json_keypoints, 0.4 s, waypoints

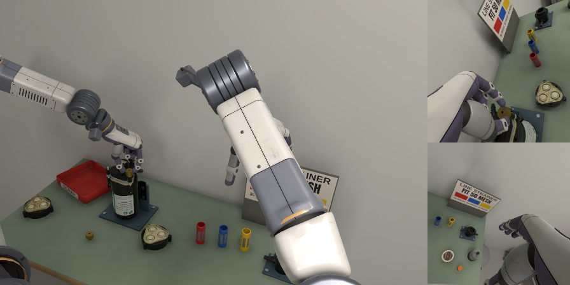R 513 -216 473, 0 0 -100, 100 0 0, 96, tips 15 -12 123, 21 106 124, 4 106 125, -13 107 122, -28 104 102. L 566 227 216, -1 0 -100, -87 50 1, 8, tips 15 -30 124, 20 -61 125, 7 -45 63, -10 -43 56, -22 -42 51. Camera 13 -544 875, 66 55 -52, 67 -74 6
{"right": {"points": [513.4, -216.3, 593.5, 455.5, -216.4, 473.4, 571.5, -216.3, 473.5], "thumb": [14.9, -12.0, 123.1], "index": [21.1, 105.6, 124.2], "middle": [3.9, 106.3, 125.3], "ring": [-12.5, 106.7, 121.6], "little": [-28.1, 104.4, 102.2]}, "left": {"points": [567.2, 226.2, 335.9, 553.9, 233.9, 216.1, 578.5, 219.6, 215.8], "thumb": [14.7, -29.7, 123.7], "index": [20.4, -61.3, 125.2], "middle": [6.7, -44.8, 62.6], "ring": [-10.2, -43.2, 56.1], "little": [-21.9, -41.9, 50.8]}}

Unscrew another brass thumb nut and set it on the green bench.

{"right": {"points": [513.5, -215.8, 593.5, 455.5, -216.0, 473.5, 571.5, -215.9, 473.5]}, "left": {"points": [568.0, 227.2, 335.4, 560.3, 239.6, 215.6, 574.3, 216.5, 215.3], "thumb": [14.4, -29.9, 123.5], "index": [19.6, -58.8, 124.8], "middle": [6.7, -44.5, 62.9], "ring": [-10.4, -43.4, 56.0], "little": [-21.4, -41.5, 51.2]}}
